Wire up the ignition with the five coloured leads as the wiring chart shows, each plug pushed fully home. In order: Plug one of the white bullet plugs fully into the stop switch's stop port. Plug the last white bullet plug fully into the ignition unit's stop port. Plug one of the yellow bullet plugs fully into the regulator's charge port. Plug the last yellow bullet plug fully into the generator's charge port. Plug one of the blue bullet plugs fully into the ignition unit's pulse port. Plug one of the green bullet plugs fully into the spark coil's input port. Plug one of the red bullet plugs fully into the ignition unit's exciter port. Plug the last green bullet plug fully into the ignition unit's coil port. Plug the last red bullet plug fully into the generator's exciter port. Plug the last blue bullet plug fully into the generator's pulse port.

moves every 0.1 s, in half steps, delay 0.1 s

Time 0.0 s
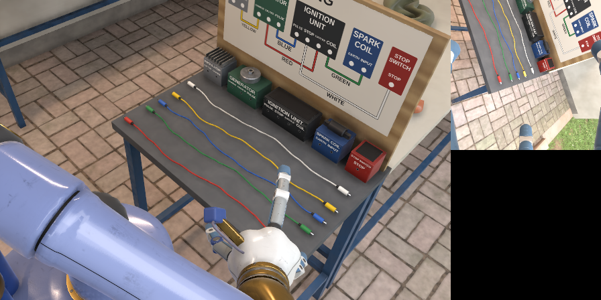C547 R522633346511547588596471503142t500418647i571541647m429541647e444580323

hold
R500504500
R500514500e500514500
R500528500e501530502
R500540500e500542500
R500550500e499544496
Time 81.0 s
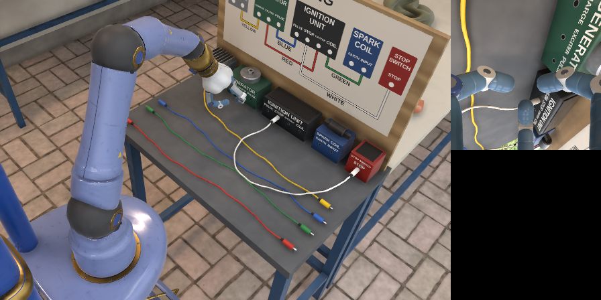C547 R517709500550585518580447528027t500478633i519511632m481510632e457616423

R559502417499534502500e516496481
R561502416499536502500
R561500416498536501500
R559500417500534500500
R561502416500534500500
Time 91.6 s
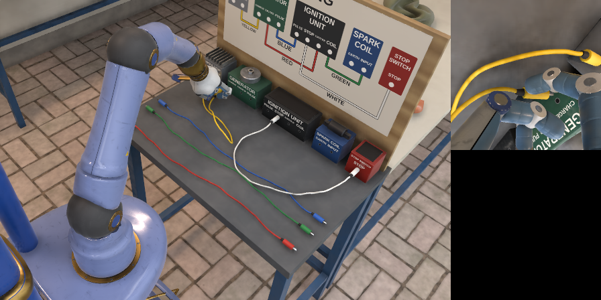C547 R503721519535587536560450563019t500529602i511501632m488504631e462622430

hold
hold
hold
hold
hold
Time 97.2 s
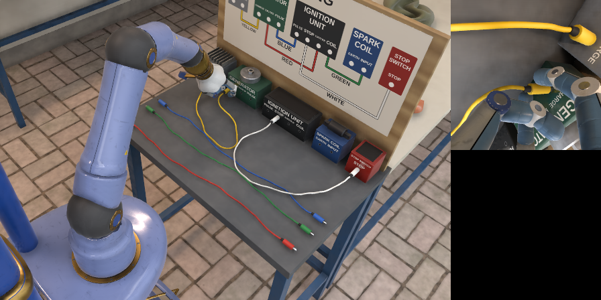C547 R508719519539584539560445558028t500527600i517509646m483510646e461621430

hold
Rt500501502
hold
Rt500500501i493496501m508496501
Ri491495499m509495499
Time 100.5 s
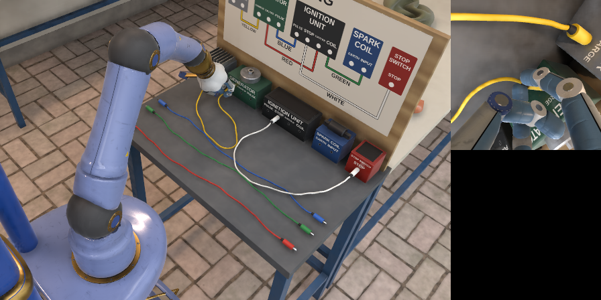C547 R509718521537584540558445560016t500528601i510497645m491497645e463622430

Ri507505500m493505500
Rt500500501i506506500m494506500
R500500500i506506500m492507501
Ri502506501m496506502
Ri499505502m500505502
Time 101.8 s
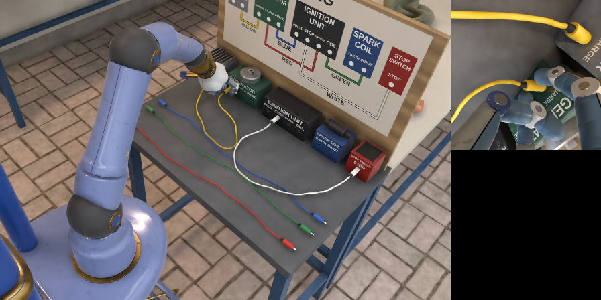C547 R509718521538584540558445560029t500528600i517510647m483509646e463622430

R489500488
R489502488
hold
hold
hold
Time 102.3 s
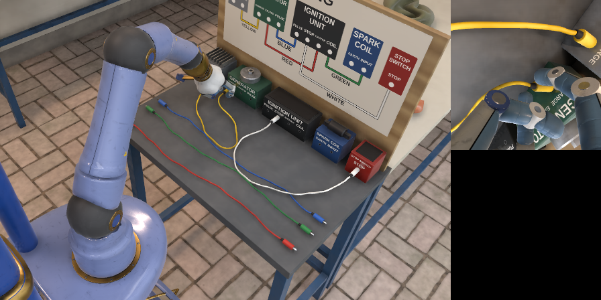C547 R507718519538583540558445560029t500528602i517510647m483509646e461621429

Ri491495499m509495499
hold
Ri490494498m510495498
Ri493496498m508496498
Ri489493495m509496497
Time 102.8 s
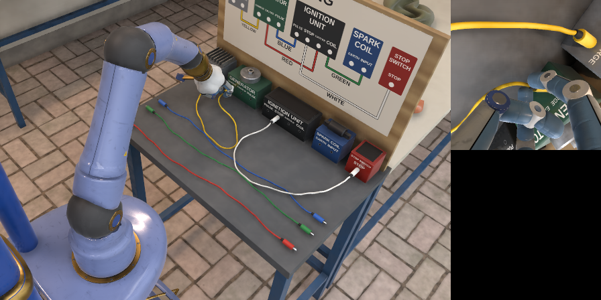C547 R507718519538584540558445560017t500528602i509505647m491505646e461621429

Ri487493493m512495495
Rt500500498i485493492m514495494
Ri484494490m516495492
Ri483495490m517495490
Ri482496490m518496490
hold
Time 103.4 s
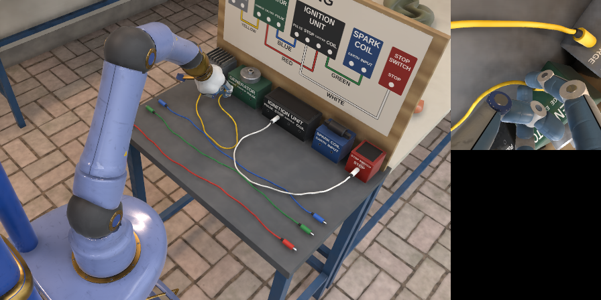C547 R507718519538583540558445560014t500528600i509503647m492503647e461621429

hold
R503498503
R508496508
R511498512
R511498512
R511500512
R512500513500498500500t500500499i493506499m505506499
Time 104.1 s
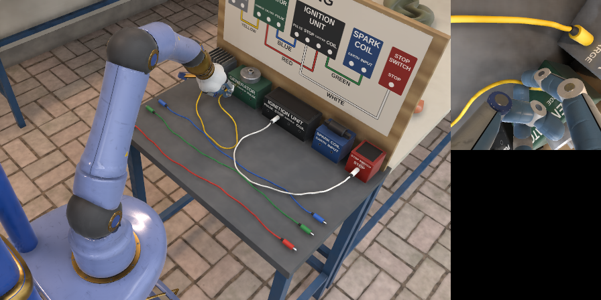C547 R508718520538584540558445560014t500528600i509498645m492497645e462622430

R512500513i490510498m507511498
R511500512i490509498m507511498
R511498512t500500501i490509498
R511498510m510509498
R505500505t500500502m511508499
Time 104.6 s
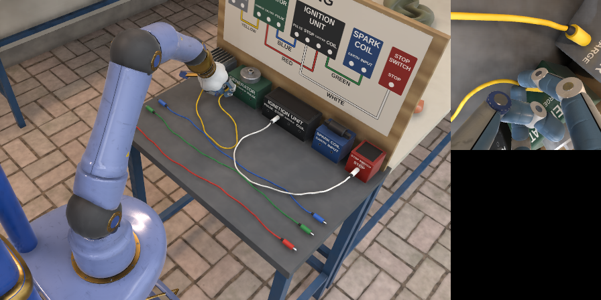C547 R509718521537584539558446561016t500528600i507494643m490495643e464623431

R502500499
hold
R505500503
hold
hold
Rt500500498i507504500m493504500
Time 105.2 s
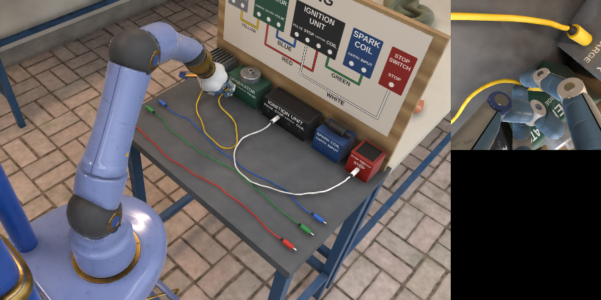C547 R509718521537584540558446561015t500528602i508497644m491497644e463622430

hold
Rt500500499i507504500m493504500
Rt500500501i506506499m493505499
Rt500500502i509506501m492505501
Rt500500502i504506503m497505503
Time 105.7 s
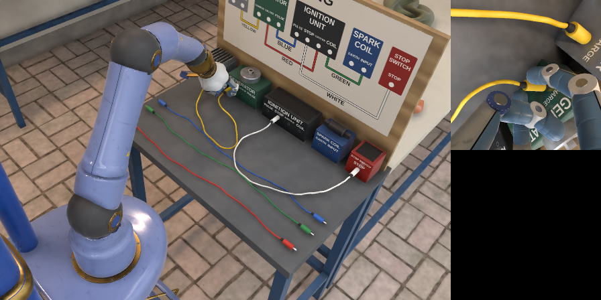C547 R510718521537584540558446561026t500528601i516502643m483502643e463622431

Ri500505503m501505503
Ri497504502m503504502
Rt500500498i497502501m503502501
Rm502501500
Ri499501500
hold
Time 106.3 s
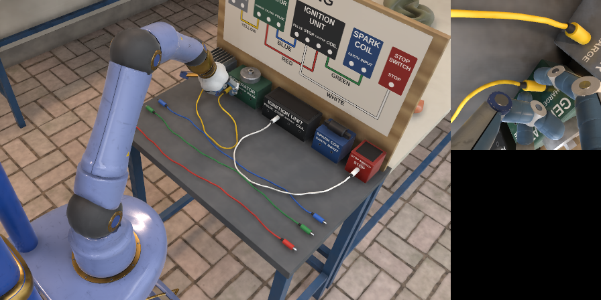C547 R509718521537584540558445561029t500528600i517509647m483509647e463622431

R498500499
R494500493t500500501
R491500490
R491500488t500500502
R491502488
hold
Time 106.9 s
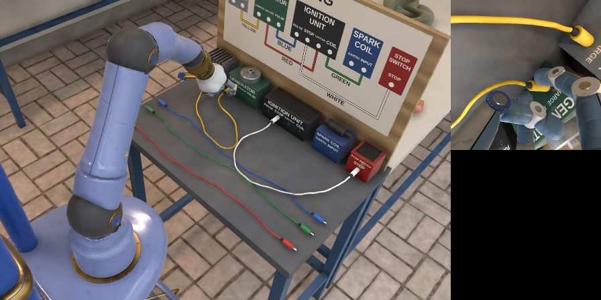C547 R508718519537584540558445561029t500528601i517509646m483509646e462621429

R498500499
hold
hold
Ri491495499m509495499
hold
Ri491495498m510495498
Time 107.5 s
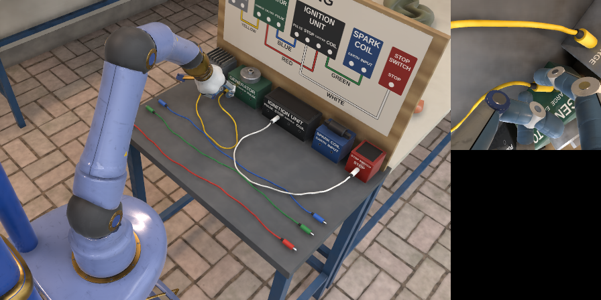C547 R507718519537584540558445561026t500528602i515509646m485508646e461621429

Ri493496498m507496498
Ri490494497m509496497
Ri489495497m512495495
Rt500500498i487495495m514495493
Ri484495492m516495491
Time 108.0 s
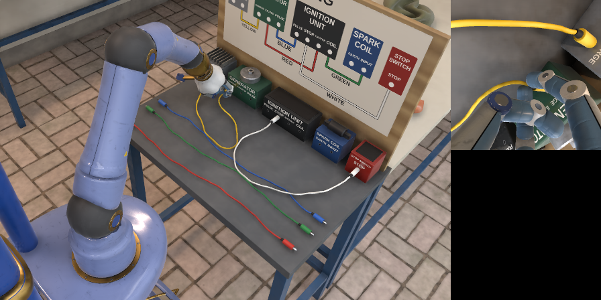C547 R507718519537584540558445561015t500528602i509504647m492503647e461621429

Ri482495490m518496490
Ri482496490m518497490
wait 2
R503500505
R509498510
R511498512
R511498512
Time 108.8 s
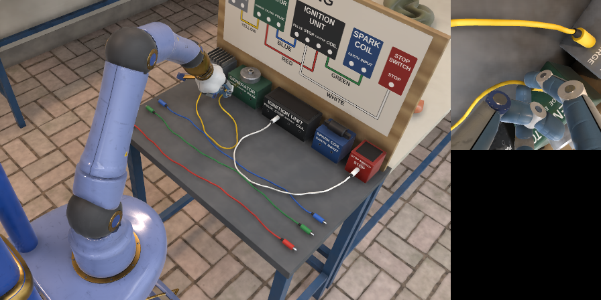C547 R508718519537584540558446561014t500528600i508501646m492500646e462621430

R512500513
R514500513t500500499i492507497m508508498
R514500513i491510496m509510498
R514500513i491510496m509510498
Rt500500501i490509497m511509498
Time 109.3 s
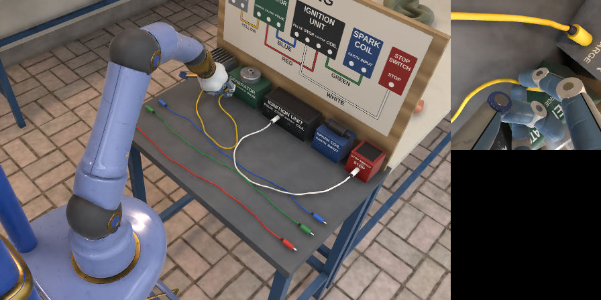C547 R509718521537584539558446561016t500528600i508496643m491496643e464623431

R509498510i490509499m511508499
R505498505t500500502i489509501m512508500
R502498501
R502500501
hold
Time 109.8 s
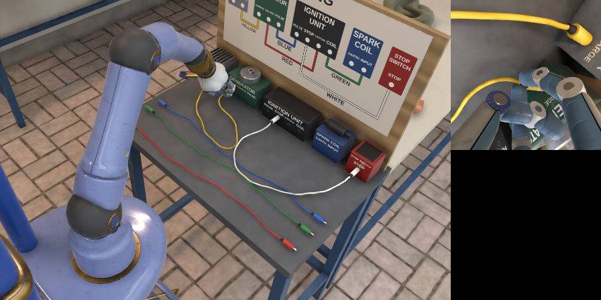C547 R509718521537584539558446561015t500528602i509496645m492497646e463622430

hold
hold
Rt500500498i507504500m493504500
hold
Ri507505500m493505500
Rt500500501i506506500m494506500
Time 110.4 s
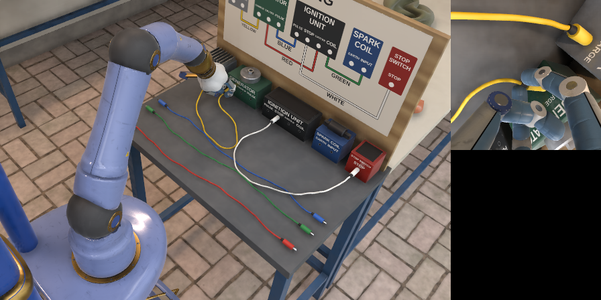C547 R509718521537584540558446561019t500528600i512498644m488498645e463622431

R500498500i507506500m493505500
Rt500500502i503506501m497505501
Ri500505502m500505502
Ri498504502m502504501
Rt500500498i498502501
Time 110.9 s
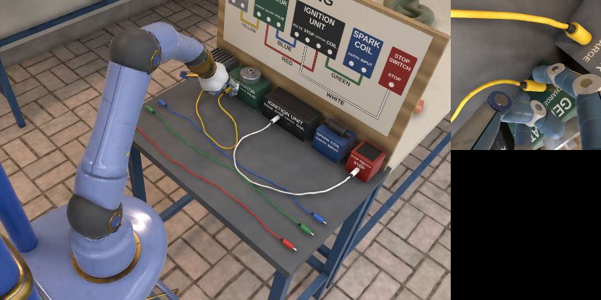C547 R509718521537584540558445561030t500528602i519507646m481507646e463622431

Rm501501500
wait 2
R495500495t500500501
R489502488
R488502487t500500502i499501500
R491502490
